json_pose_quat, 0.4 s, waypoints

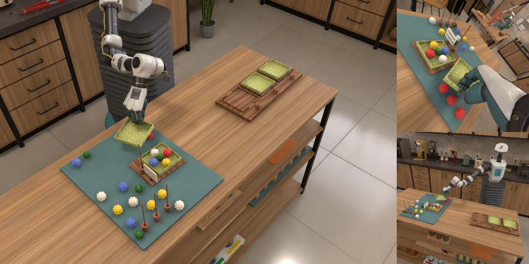R 477 -652 89, 0 -1 -100, 16 -99 1, 0, tips 15 39 124, 24 54 125, 6 52 125, -10 40 60, -21 39 54. Base. Camera 1173 -1496 1095, -33 63 -71, 89 46 0
{"arm": {"position": [0.477, -0.652, 0.089], "rotation": [0.005, 0.997, 0.081, -0.001], "gripper": 0.000, "thumb": [0.015, 0.039, 0.124], "index": [0.024, 0.054, 0.125], "middle": [0.006, 0.052, 0.125], "ring": [-0.010, 0.040, 0.060], "little": [-0.021, 0.039, 0.054]}, "base": [0.000, 0.000, 0.000]}

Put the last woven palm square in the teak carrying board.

{"arm": {"position": [0.529, -0.561, 0.108], "rotation": [0.001, 0.976, 0.219, 0.000], "thumb": [0.016, 0.050, 0.120], "index": [0.023, 0.049, 0.123], "middle": [0.005, 0.046, 0.122], "ring": [-0.010, 0.041, 0.058], "little": [-0.021, 0.040, 0.052]}}
